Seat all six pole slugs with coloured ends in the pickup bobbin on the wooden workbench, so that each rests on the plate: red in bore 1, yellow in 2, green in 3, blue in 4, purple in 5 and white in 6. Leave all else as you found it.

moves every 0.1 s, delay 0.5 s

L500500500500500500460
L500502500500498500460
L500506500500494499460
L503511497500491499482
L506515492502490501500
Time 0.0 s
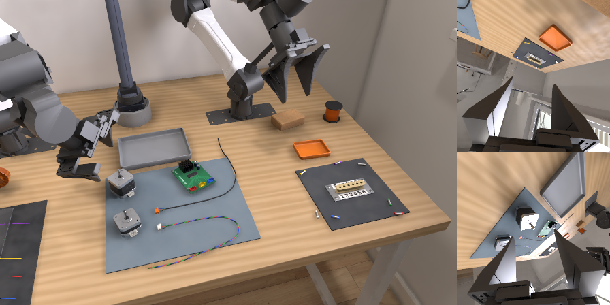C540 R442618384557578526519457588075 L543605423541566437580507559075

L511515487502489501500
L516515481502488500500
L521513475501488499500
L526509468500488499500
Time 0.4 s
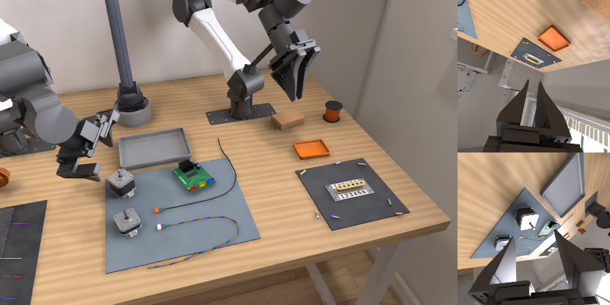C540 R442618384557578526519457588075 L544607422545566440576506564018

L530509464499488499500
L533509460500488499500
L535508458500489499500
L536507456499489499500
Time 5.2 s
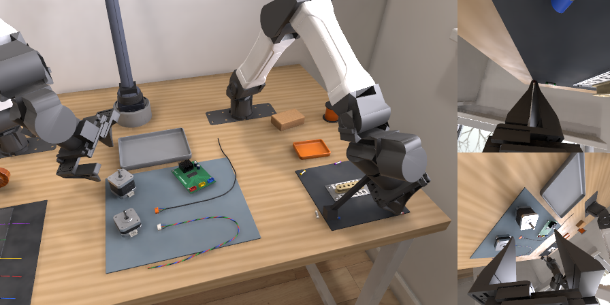C540 R442618384557578526519457588075 L591639367575566501497502600004

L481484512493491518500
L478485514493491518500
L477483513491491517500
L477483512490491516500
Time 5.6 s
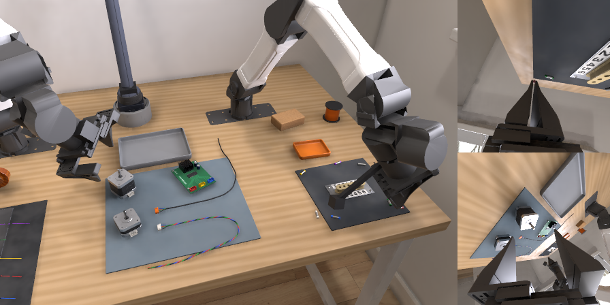C540 R442618384557578526519457588075 L590634368562578502488507599004

L476488514492490516500
L475494516493490517500
L476497516493491518500
L477498515493491518500
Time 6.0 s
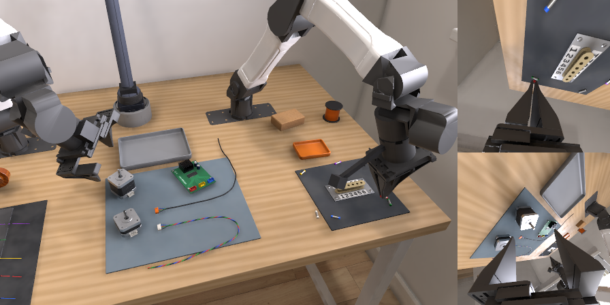C540 R442618384557578526519457588075 L582632373539592503474508596004

L482499512492490517500
L486500509492490516500
L490504507493490517500
L493508505494491518500
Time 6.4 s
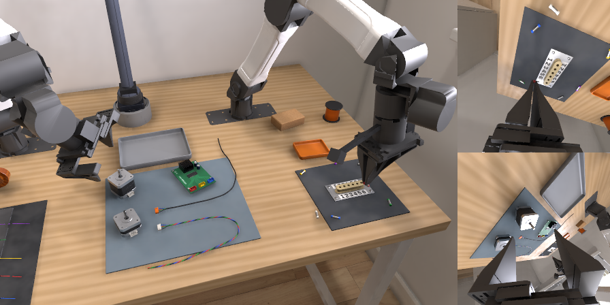C540 R442618384557578526519457588075 L572628378516599495459511590004

L495510505495492517500
L497512504496493516500
L497511503497494513500
L499508501498496509500
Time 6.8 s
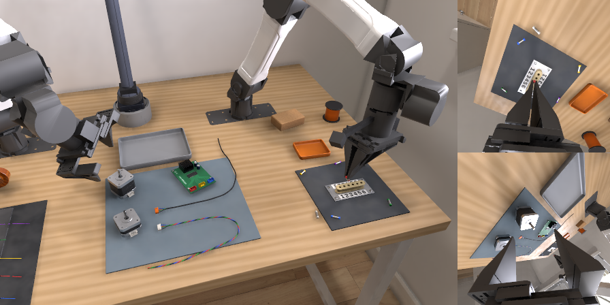C540 R442618384557578526519457588075 L566629383493599487446507584004

L499505501
hold
hold
hold
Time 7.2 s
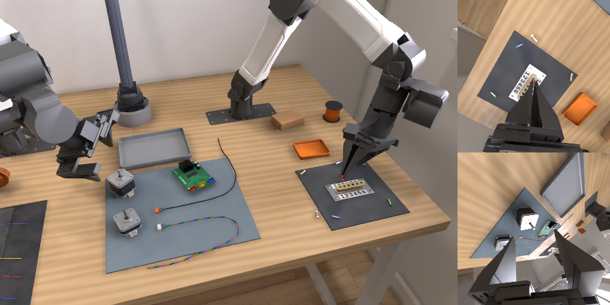C540 R442618384557578526519457588075 L565631384476594478437502578004

hold
L498508500501499501500
L498512500502500500500
L499513502
L499511502501499501500
hold
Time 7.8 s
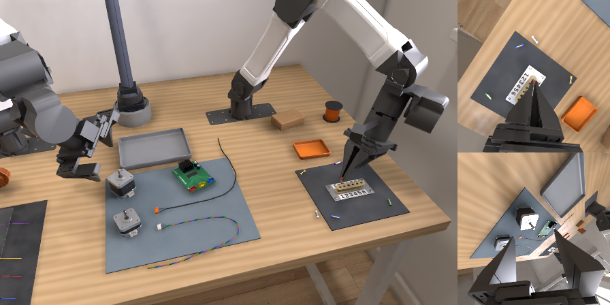C540 R442618384557578526519457588075 L565632384472593476436501577004

L498507501501500501500
L498507502
hold
hold
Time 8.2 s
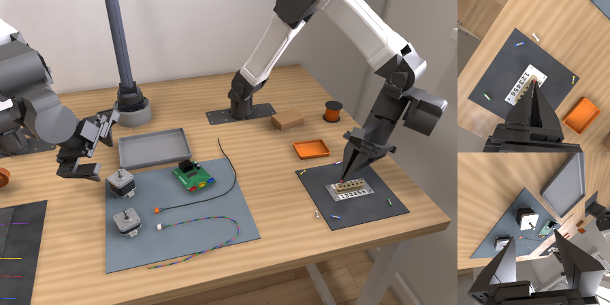C540 R442618384557578526519457588075 L565634384473593476435501576004

L495507500502501501500
L493508499
L495508500499501505500
L498509503495501510500
L497509503492501514500
L498511503492501515500
L499512504492501515500
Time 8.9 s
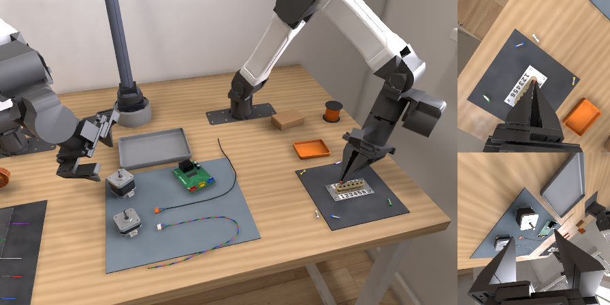C540 R442618384557578526519457588075 L564635383472593476436501577004

L500513505492501513500
L498511503494501509500
L497510502
hold
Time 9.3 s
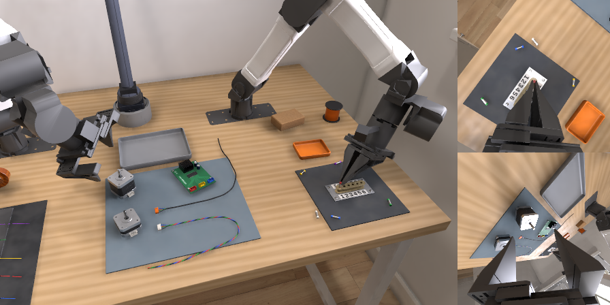C540 R442618384557578526519457588075 L564635384462587468436501577004

hold
hold
L498510503502501501514
hold
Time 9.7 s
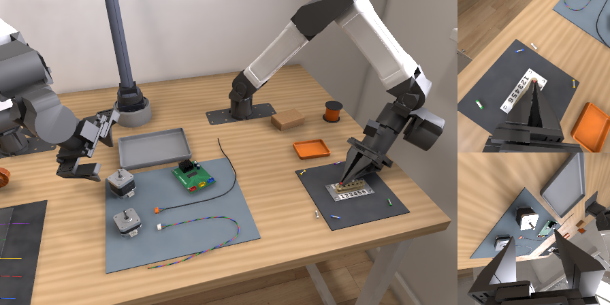C540 R442618384557578526519457588075 L564636384450576458436501577004

L497510502
hold
L498507502500503500500
L498501500496508497500
L499496498493512494500
L500495497491514492500
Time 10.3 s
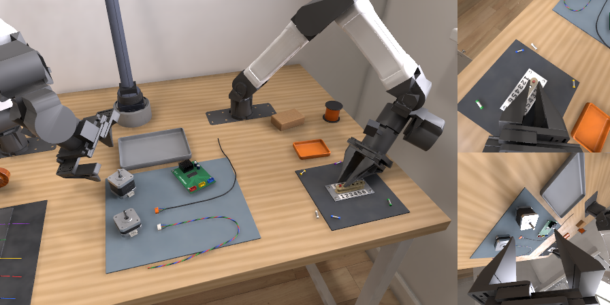C540 R442618384557578526519457588075 L564636384450576458436501577018

L500495497490515491500
L499493498489515491500
L499492499489515491500
L498492500489515490500
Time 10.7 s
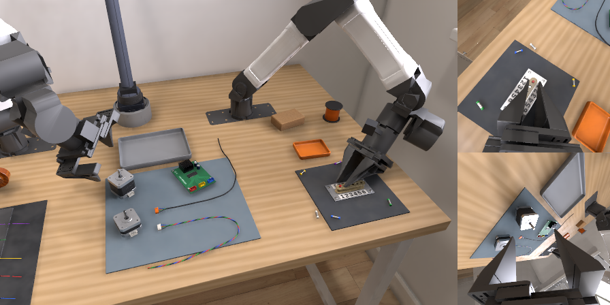C540 R442618384557578526519457588075 L564635384450576458441506581018

L497491499488516490500
L497490500488516490500
L496489500488516489500
L494490502488515490500
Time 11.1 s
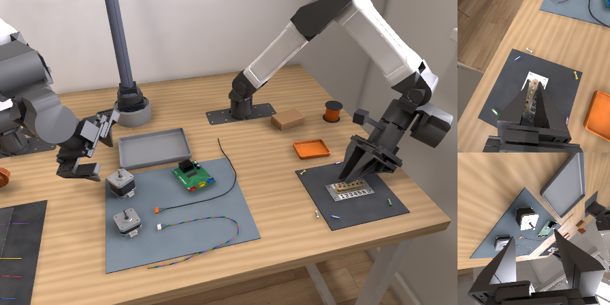C540 R442618384557578526519457588075 L564632384452576457459524588018

L494490503488515490500
L494492503488515489500
L494493503487516489500
L493493504488516490500
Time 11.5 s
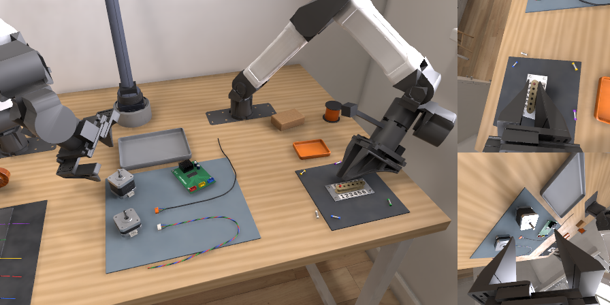C540 R442618384557578526519457588075 L563631385452576457482540590018

L493493504488516490500
L492493504488516490500
L491493504488516490500
L491494505488515490500
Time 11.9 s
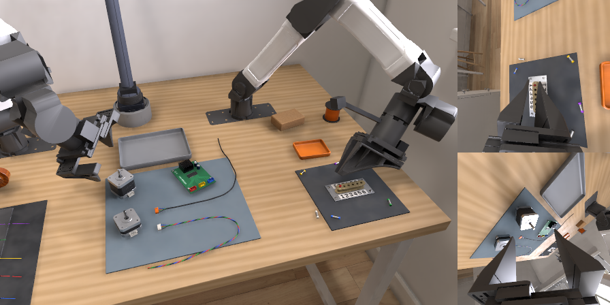C540 R442618384557578526519457588075 L561629386453576455506553584018

L492495505488515490500
L492495505488515490500
L492496504488516489500
L491496505487516489500
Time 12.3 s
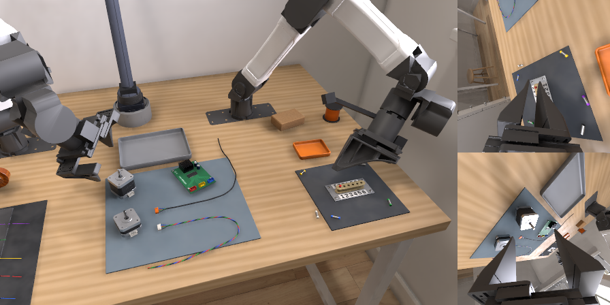C540 R442618384557578526519457588075 L559628388453576454528562574018

L491497504488516490500
L491497505488515490500
L491498504488515490500
L491498505488516490500
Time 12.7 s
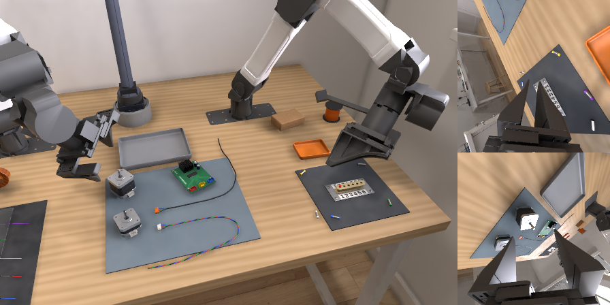C540 R442618384557578526519457588075 L557627390454575453549566557018

L492499504488516490500
L493500504488515490500
L492501504488515490500
L492501504488516490500
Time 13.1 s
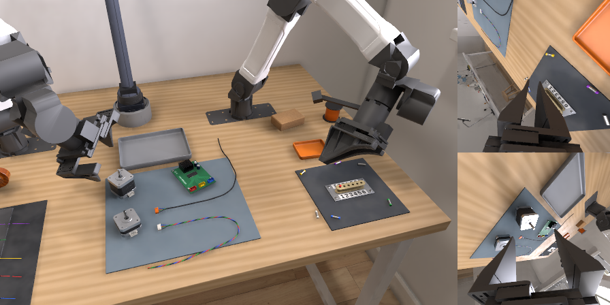C540 R442618384557578526519457588075 L554627392454574451568565535018

L492501503488516490500
L493502503488516490500
L494502503488516490500
L494503502488516490500
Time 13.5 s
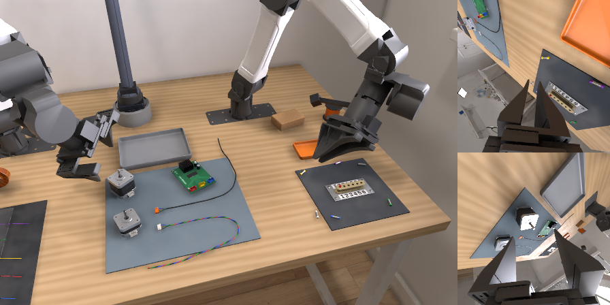C540 R442618384557578526519457588075 L552628395454573450580558511018

L494503502488515490500
L495503501488515490500
L496504501488516490500
L496504500488516490500
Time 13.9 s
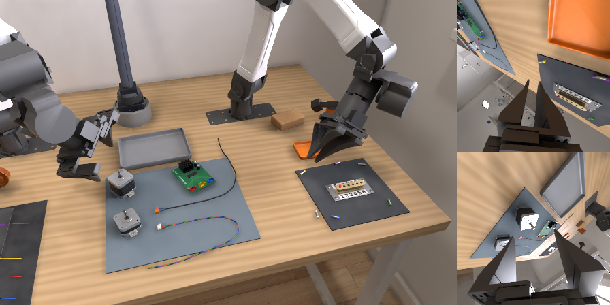C540 R442618384557578526519457588075 L549630397452572450587545482018

L497505500488515490500
L498504500488515490500
L499504500488514491500
L499503500490512492500
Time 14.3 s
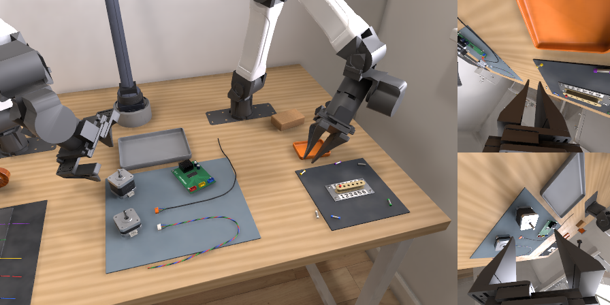C540 R442618384557578526519457588075 L548631398452571449587532462018

L499503500492510493500
L499501500494507495500
L499500500496504497500
hold
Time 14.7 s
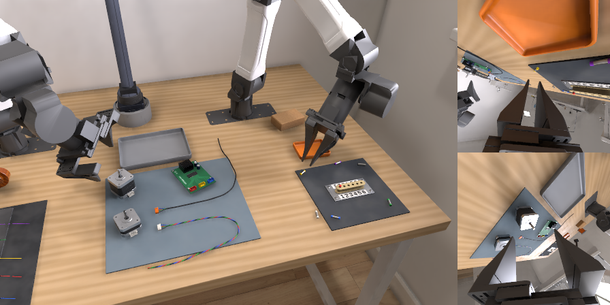C540 R442618384557578526519457588075 L548634399451570449579511439018

L500499500498501499500
hold
hold
hold
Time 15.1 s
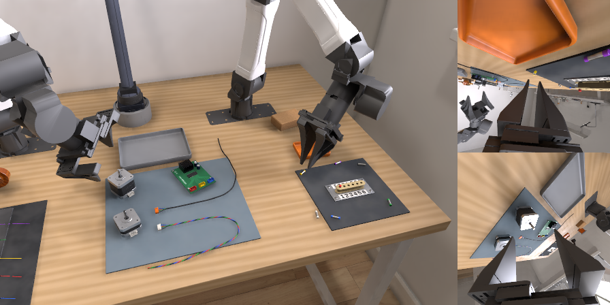C540 R442618384557578526519457588075 L548636399450570449572501430018

L499506501500499500500
L498513502500499501500
L499513502
L499511501
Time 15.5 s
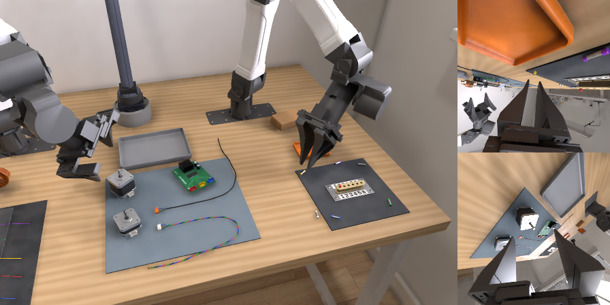C540 R442618384557578526519457588075 L547636399450570449570499429018

L499509501
L498508501
L498506501501500501500
hold
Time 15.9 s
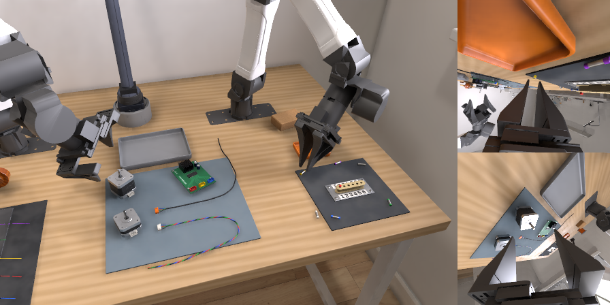C540 R442618384557578526519457588075 L547639399450570449571499429018

L499506502
hold
hold
L498506502501500501482
hold
L499506501
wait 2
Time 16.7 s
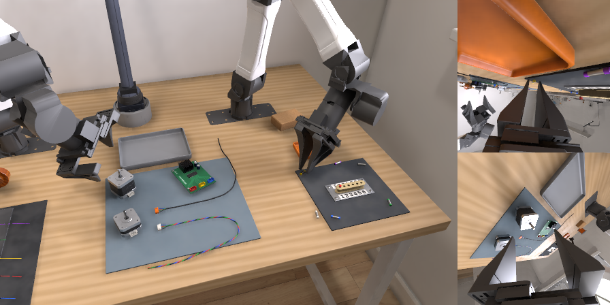C540 R442618384557578526519457588075 L547640399450570449571499429018

hold
L499501501503495502500
L499497501505490504500
L500493500507485505500
L501490499507483505500
L503489499507482506500
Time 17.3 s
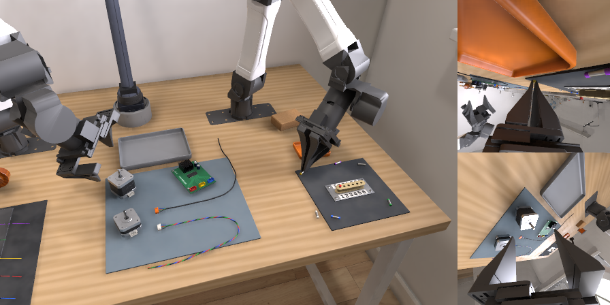C540 R442618384557578526519457588075 L547640399450570449571499429004

L504490499508482507500
L505491498508482507500
L508491496507481506500
L508492495507482506500
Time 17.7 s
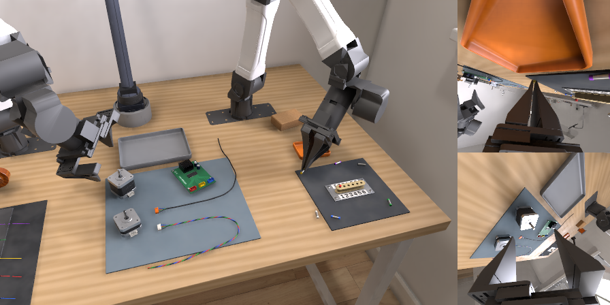C540 R442618384557578526519457588075 L547638399453570447580509441004

L509494496508482507500
L509494496508482507500
L510496496509482507500
L509497496509481508500
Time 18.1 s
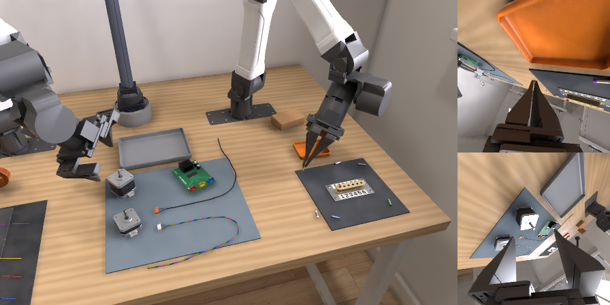C540 R442618384557578526519457588075 L548636399459572444591526467004

L509497497509481509500
L508496497510481509500
L510496496510482508500
L510496495510482508500
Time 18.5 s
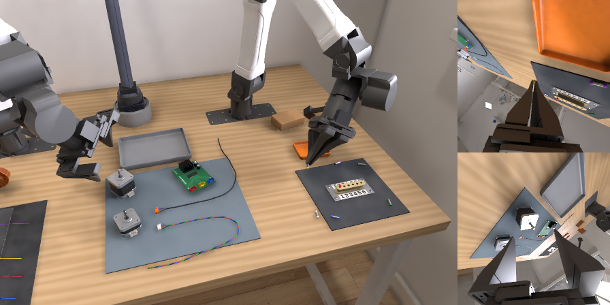C540 R442618384557578526519457588075 L549633398465574443593536489004

L510497495509481508500
L510498495509481508500
L511499495510481509500
L511499494510481509500
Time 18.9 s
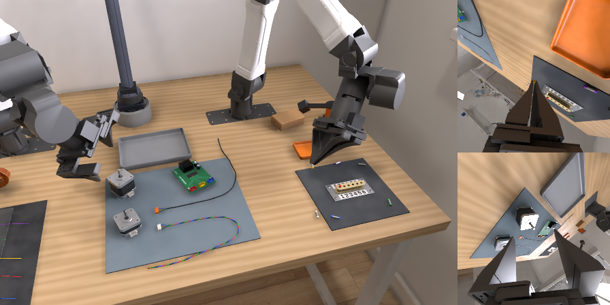C540 R442618384557578526519457588075 L552632396469577444587547517004

L511499494509481508500
L511499495509481508500
L511500495510481508500
L511501494510481508500
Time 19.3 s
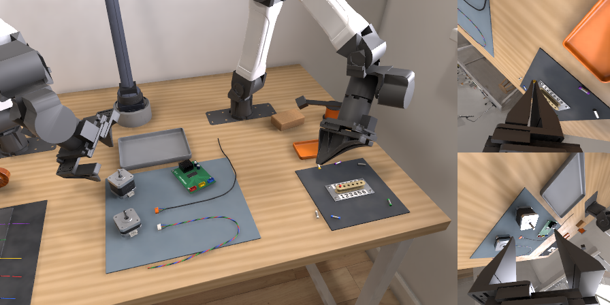C540 R442618384557578526519457588075 L555631394474581447572553546004

L511501494510481508500
L511501495509481509500
L510502495509481509500
L510503495510482508500
